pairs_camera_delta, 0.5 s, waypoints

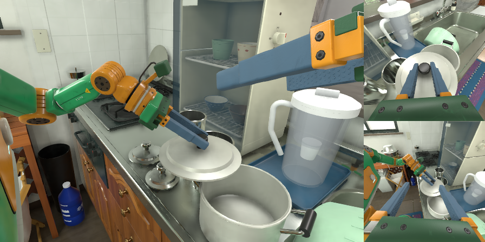R 84 -40 219, -41 1 91, 91 -5 41, 80. L 43 38 480, 82 54 19, -6 42 -91, 31. Camera 1265, 2 -91 -42

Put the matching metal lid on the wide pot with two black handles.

R: position x=+1 y=+1 z=+0 rotation rx=+0.0 ry=+0.0 rz=+0.0 | L: position x=+64 y=+29 z=-38 rotation rx=+0.2 ry=-2.1 rz=+4.3 grip=-30
